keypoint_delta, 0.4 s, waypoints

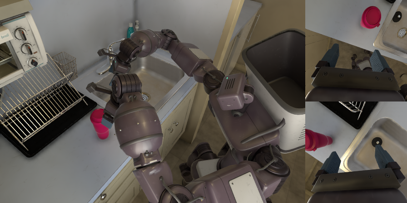R -152 649 783, -46 88 -9, -17 1 99, 94. L -105 577 488, -30 94 15, 41 -1 91, 85. Camera 1764, 4 72 70, 100 -6 0

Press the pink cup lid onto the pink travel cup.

done
